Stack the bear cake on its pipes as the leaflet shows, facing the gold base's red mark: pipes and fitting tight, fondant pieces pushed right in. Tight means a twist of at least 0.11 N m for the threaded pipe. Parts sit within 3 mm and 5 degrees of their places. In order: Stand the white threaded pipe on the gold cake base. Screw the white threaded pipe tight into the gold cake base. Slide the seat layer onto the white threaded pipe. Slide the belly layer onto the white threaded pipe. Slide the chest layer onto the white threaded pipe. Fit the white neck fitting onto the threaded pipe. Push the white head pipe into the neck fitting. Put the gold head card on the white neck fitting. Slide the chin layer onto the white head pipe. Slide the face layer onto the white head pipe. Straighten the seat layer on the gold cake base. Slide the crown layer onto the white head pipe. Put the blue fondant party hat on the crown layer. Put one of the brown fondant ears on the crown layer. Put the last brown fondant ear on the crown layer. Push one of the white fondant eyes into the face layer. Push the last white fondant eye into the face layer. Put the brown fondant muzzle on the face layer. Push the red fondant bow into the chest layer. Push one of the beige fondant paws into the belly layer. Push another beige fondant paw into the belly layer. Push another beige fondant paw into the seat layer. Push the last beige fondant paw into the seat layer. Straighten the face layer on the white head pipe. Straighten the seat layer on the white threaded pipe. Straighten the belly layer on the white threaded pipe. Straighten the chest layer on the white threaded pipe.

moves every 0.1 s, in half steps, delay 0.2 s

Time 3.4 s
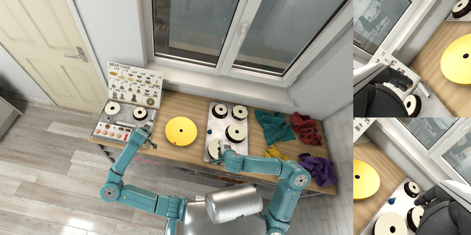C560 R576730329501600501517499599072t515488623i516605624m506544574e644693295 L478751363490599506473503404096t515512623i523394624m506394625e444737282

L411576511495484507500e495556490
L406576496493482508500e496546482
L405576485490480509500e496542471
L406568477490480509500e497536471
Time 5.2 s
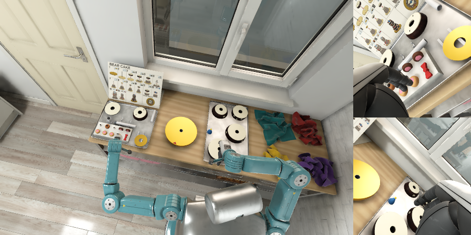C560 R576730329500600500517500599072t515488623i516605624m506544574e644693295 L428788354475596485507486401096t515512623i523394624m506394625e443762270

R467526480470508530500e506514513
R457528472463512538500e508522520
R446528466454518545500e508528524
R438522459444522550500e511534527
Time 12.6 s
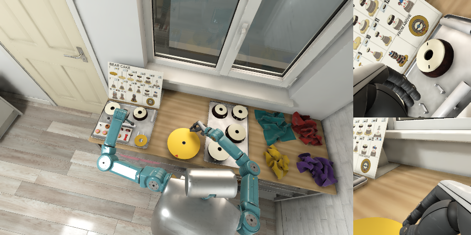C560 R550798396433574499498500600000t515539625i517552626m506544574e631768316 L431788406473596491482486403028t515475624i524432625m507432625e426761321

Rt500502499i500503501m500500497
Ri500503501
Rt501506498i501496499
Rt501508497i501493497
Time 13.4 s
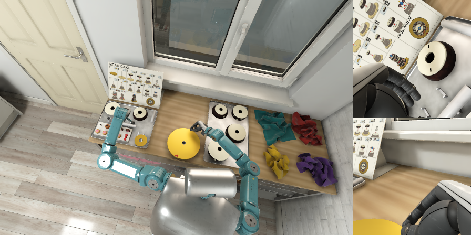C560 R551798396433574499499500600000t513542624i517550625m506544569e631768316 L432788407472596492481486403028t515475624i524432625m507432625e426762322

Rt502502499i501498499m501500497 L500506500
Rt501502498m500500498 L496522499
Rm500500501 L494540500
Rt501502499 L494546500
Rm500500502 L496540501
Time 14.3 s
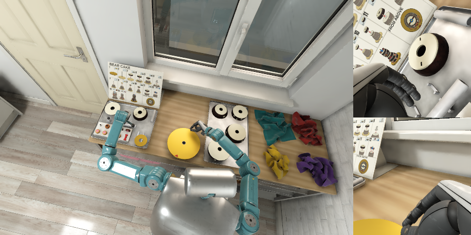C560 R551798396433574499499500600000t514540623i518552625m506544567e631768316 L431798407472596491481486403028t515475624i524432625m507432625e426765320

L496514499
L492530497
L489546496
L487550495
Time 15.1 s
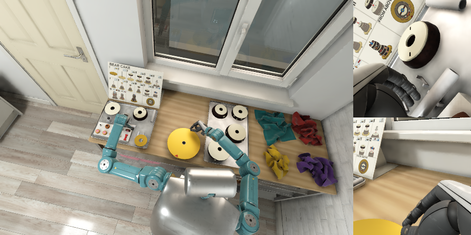C560 R551798396433574499499500600000t514540623i518552625m507544568e631768316 L428809406472596492481486403027t515474624i524432625m507432625e426768317

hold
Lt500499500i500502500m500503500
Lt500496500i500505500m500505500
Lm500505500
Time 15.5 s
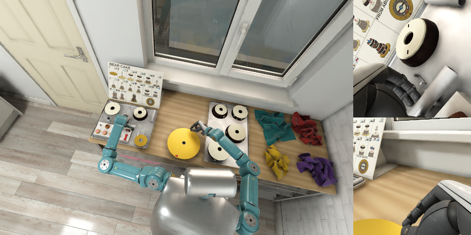C560 R551798396433574499499500600000t514540623i518552625m507544568e631768316 L428810406473596491482486403026t515473624i524432625m507432625e426768317

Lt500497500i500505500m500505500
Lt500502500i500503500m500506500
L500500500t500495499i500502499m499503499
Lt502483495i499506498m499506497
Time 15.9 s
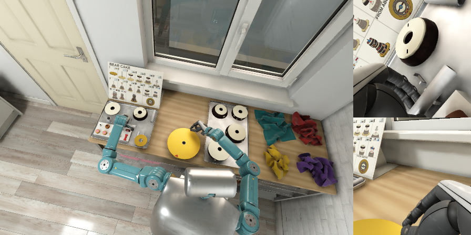C560 R551798396433574499499500600000t514540623i518552625m507544568e631768316 L428810406472596491482486403019t515470624i524437626m507437626e426768317

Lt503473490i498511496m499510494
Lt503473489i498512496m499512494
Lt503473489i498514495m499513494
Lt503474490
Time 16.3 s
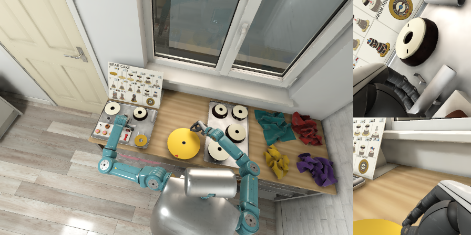C560 R551798396433574499499500600000t514540623i518552625m507544568e631768316 L428810406472596491482486403015t515468624i524437625m506438625e426768317

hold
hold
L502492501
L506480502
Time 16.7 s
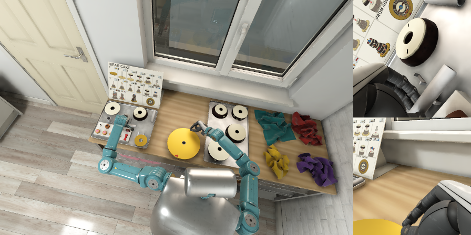C560 R551798396433574499499500600000t514540623i518552625m507544568e631768316 L428810406473596491482486403015t515468624i524438625m506439625e426768317

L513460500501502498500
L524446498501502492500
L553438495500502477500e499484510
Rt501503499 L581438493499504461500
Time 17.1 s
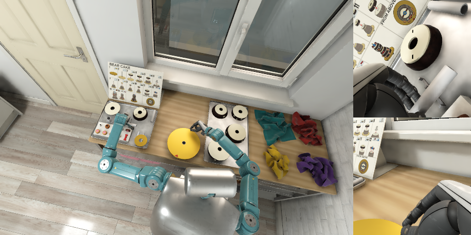C560 R551798396433574499499500600000t514540623i518552625m507544568e631768316 L430804406474596492481487403014t515468624i524438625m506439625e426768317

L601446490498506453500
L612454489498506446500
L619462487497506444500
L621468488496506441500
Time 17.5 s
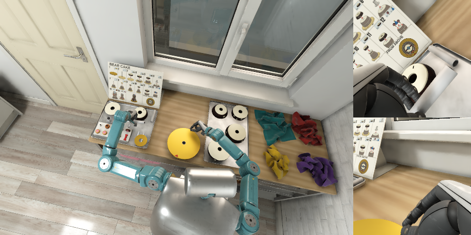C560 R551798396433574499499500600000t514540623i518552625m507544568e631768316 L453791404507599492474494404014t515468624i524438625m506439625e426766320

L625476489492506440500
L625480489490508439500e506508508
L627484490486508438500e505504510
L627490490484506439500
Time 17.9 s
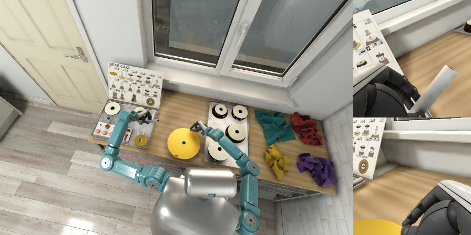C560 R551798396433574499499500600000t514540623i518552625m507544568e631768316 L477785402542590487469500405014t515468624i524438625m506439625e427768322

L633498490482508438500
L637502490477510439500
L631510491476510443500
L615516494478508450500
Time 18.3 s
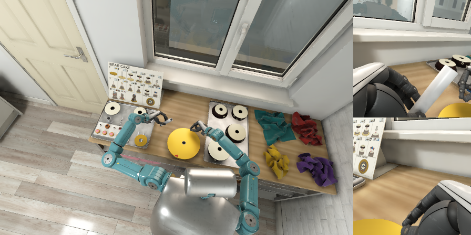C560 R551798396433574499499500600000t514540623i518552625m507544568e631768316 L506782399575561473464503407014t515468624i524438625m506439625e429769325

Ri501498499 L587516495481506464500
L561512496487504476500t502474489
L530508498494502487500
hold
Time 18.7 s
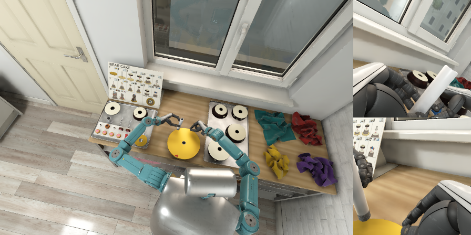C560 R551798396433574499499500600000t514540623i518552625m507544568e631768316 L528783397587530461458501409014t515468624i524438625m506439625e436777333

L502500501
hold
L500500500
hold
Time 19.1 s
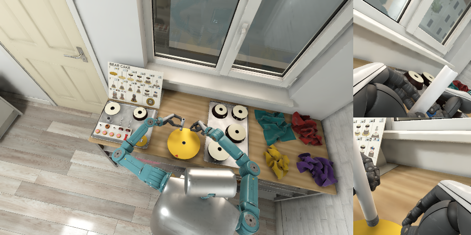C560 R551798396433574499499500600000t514541623i519552625m507544568e631768316 L531783397588526460458502409014t515467624i524438625m506438625e439781334

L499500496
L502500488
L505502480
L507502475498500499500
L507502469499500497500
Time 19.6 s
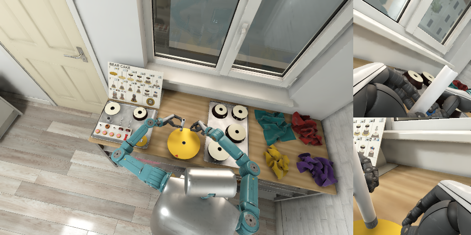C560 R551798396433574499499500600000t514541623i519552625m507544568e631768316 L531784395588526460458502409014t515467624i524438625m506438625e438781334

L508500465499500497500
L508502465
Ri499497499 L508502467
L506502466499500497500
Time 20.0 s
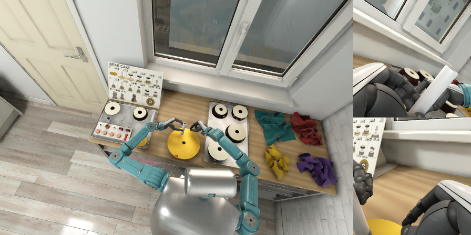C560 R551798396433574499499500600000t514541623i519552625m507544568e631768316 L533784388588525460458501409014t515467624i524438625m506438625e436780330

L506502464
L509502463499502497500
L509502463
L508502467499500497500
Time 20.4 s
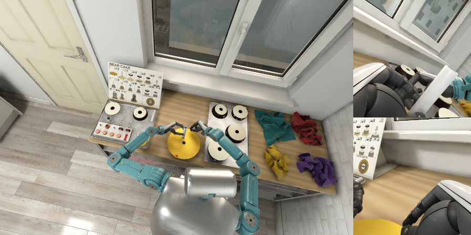C560 R551798396433574499499500600000t514541623i517552625m507544568e631768316 L534784381589523460458501409014t515467624i524438625m506438625e433780325

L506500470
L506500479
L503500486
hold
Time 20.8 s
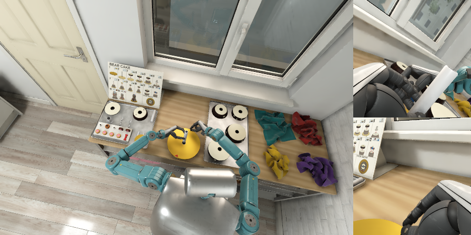C560 R551798396433574499499500600000t514541623i517552625m507544568e631768316 L536785373589522460458501409014t515467624i524438625m506438625e431780321

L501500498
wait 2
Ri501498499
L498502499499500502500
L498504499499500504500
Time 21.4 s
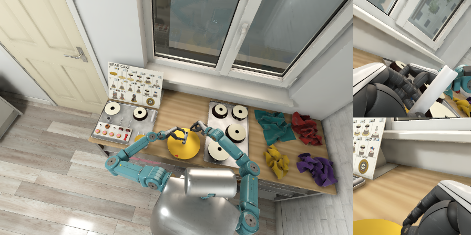C560 R551798396433574499499500600000t514541623i517552625m507544568e631768316 L536785373589522460458501409014t515467624i524438625m506438625e431780320

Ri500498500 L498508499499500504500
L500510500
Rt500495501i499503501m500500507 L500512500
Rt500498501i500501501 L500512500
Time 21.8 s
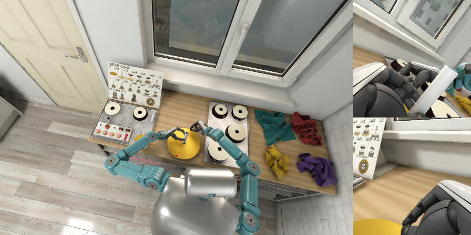C560 R551798396433574499499500600000t514541623i518552625m507544568e631768316 L536786372588524459458500409014t515467624i524438625m506438625e431779321

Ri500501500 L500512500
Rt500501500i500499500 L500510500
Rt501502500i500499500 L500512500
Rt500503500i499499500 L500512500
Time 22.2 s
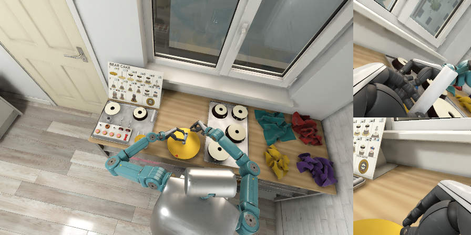C560 R551798396433574499499500600000t514538624i518553626m507544575e631768316 L536788372588523459458500409014t515467624i524438625m506438625e431780320

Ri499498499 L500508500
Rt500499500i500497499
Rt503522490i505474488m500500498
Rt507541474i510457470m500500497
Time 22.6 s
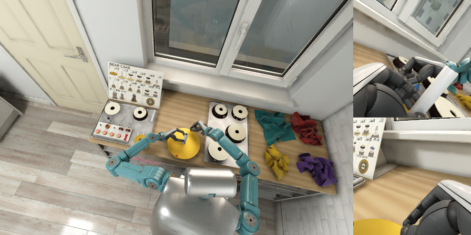C560 R551798396433574499499500600000t514540624i517553626m507544575e631768316 L536791373588524459458500409014t514467624i524438625m506438625e432782319

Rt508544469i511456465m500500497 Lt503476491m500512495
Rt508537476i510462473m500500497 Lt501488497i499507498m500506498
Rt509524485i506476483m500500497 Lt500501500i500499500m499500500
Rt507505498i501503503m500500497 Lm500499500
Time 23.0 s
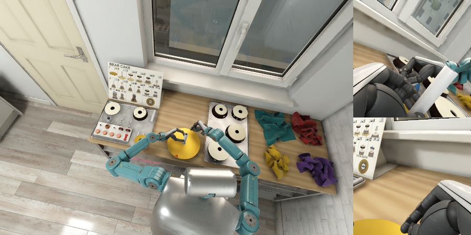C560 R551798396433574499499500600000t510558615i522526612m506545571e631768316 L536790373588524459458499409015t514468624i524438625m506438625e432782319

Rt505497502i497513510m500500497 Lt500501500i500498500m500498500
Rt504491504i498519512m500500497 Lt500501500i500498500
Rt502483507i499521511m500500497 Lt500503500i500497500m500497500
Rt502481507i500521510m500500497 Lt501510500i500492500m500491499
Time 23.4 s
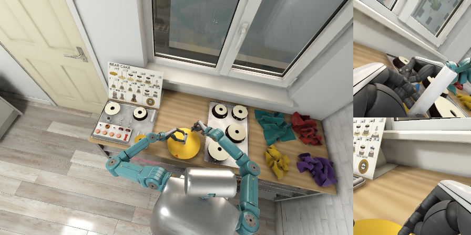C560 R551798396433574499499500600000t511558615i521529615m506547569e631768316 L536790372588524459458500409019t514470624i524435625m506436626e432782320

Rm500499498 Lt501508500i500494500
Rt502490503m500498499 Lm500495500
Rm500498501
L495500502
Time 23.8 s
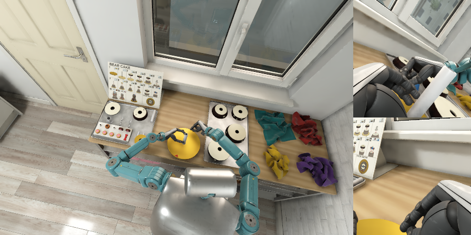C560 R551798396433574499499500600000t510546619i520543623m506546566e631768316 L536790372588524459458500409035t515478624i524428625m506428625e432782319

L487498506
Rt504521491i504478488m500499502 L475488510500504500500
Rt507540476i508459469m500499500 L464476517503508499500
Rt510545465i513456457m500500498 L464458519507520498500e504496518
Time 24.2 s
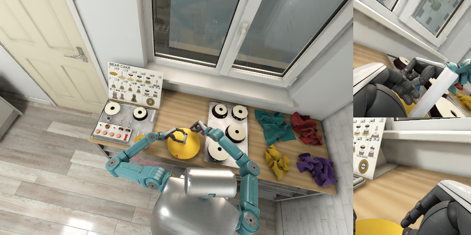C560 R551798396433574499499500600000t512541621i519548625m506544567e631768316 L533789374588524458457500410035t515478624i524428625m506428625e432782319

Rt510532477i510473475m500500497 L470440513511534498500e509484546
Rt506513492i502502503m500501498 L480428508516544502500
Rt504504499i501511512m500501498 L486422503521546506500
Rt503499501i499513511m500501498 L487422502524544509500
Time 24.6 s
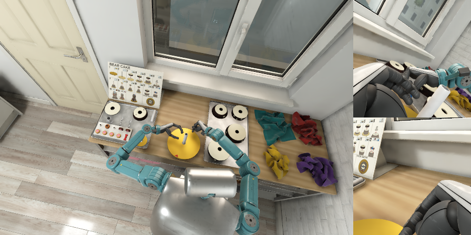C560 R551798396433574500499500600000t511562610i524518603m506547565e631768316 L527780376579526445442506419035t515478624i524428625m506428625e433781323

Rt502493503i501516511m500501498 L485424501527542514500
Rt500487506i501518512m500501498 L483422500529538519500e536468570
Rt500481508i502522513m500501498 L480414497534532525500e542472566
Rt500481508i503517508m500498499 L477406494537524526500
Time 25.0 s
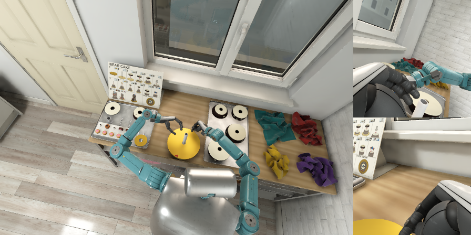C560 R551798396433574499499500600000t511558612i518531615m506549564e631768316 L523764375555543429418513444035t515478624i524428625m506428625e437772339

Rm500496500 L471394492539516520500t501493499i500504499m500504499
Rt501501500i500498499 L469382491536508513500t500499500i500502500m501502500
Rt504526487i504472483m500497502 L477370494524504504500t501491499i499504500m500504499
Rt509543471i507457464 L485370495513500500500t500502501i500499501m500500501
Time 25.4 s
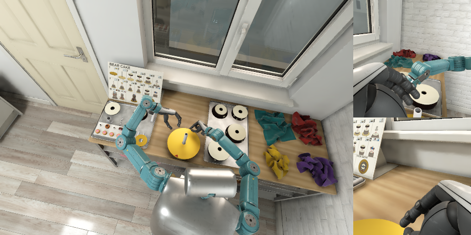C560 R551798396433574499499500600000t511539621i522551626m506546563e631768316 L516744374535569437409511461031t515475624i524430625m506429625e445763352

Ri510463466m500500499 L493400495506500500500i500499500
Rt507518488i507488489m500500497 L499438497
Rt504505497i502507507m500501498 L500472500m500499500
Rt503499501i501512511m500501498 L500492500
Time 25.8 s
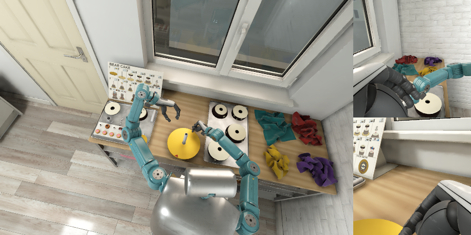C560 R551798396433574499499500600000t511563609i524519604m506547563e631768316 L514721374533576444408513462031t515476624i524430625m506430626e454750361

Rt501494504i498513511
Rt500488507i501518513m500501498
R500498500t500483508i501521513 L500498500
R500488500t500479509i502524512m500499498e490510492 L499488497501500498500e503492499
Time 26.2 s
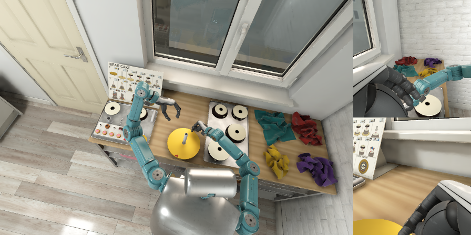C560 R551798396433574499499500600000t511559611i522526612m506549563e631768316 L514719374533576444408513462032t515476624i524430625m506429626e456748362

R499470497t500484506m501497500e478512486 L499472497e509480499
R499456497t500491503m501496503e469502480 L498458495e517464500
R501448498503500499500t503517493i502480490m500497505e466490482 L499448496e519454500
R500452500t507538478i506460472e467480484 L500450500e516452497
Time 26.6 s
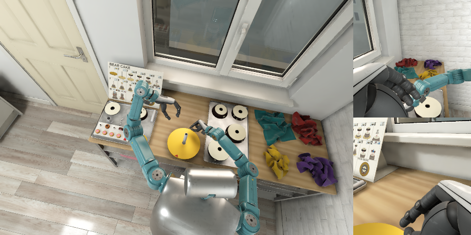C560 R551793395433574500499499600000t510539621i523552626m506546562e629770314 L513714373534575444408514462032t515476624i524430625m506429626e457746362

R500458500500500500500t510545467i513457458m500500501e469476485 L499456502e514454497
R498462499t510531478i511474475m500500497e469474487 L499462502e510460495
R500464500t505511493i503502502m500501498e469474487 L501462503e510460495
R500470500t503502499i501512512m500501498e467476486 L503468503e508464494
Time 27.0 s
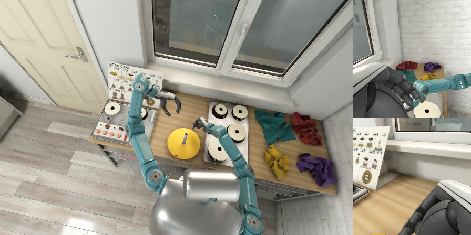C560 R551783395433574500499499600000t511563609i524518603m506547564e622766311 L513704373534575444408514463032t515476624i524430625m506429626e461736362

R501484503498500499500t502497502i499513512m500501498e465484485 L503482503e506476494
Rt501492505i501517513m500501498e476498491 L501496504e505492498
R499504502t500486507i502519513
Rt500481508i503522512m500500498
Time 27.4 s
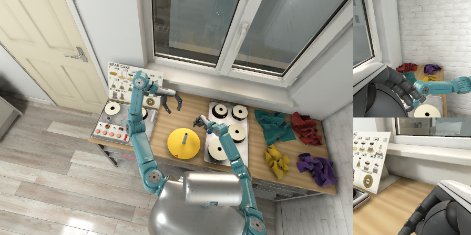C560 R551777395433574499499500600000t511560610i522525611m506549563e615761308 L514698373534575444408514463032t515476625i524430625m506429626e463728360

Rt500481507i503517507m500498499 L501498498
R499496497t501496502i501503501m500496501
R499500497t504523489i503476485m500496503 L501500498499498502500
R502510488t508542472i506458464e518508492 L504508499499492504500e482502491
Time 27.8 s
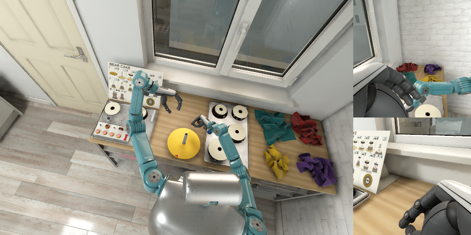C560 R551778396433575499499500600000t511541619i523549625m506548562e614761308 L514699374534575444408514463032t515476625i524430625m506429626e463729360

R504524472i510464466m500500499e536516483 L507520498499482508500e460504481
R509544452501502503500t506517488i507488489m500501497e556528469 L510534495500466513500e437506467
R511560434t504504498i502508509m500501498e557544454 L515546493500454519500e432508459
R511572421t502498502i500513513m500501498 L520558492498446523500e438508459
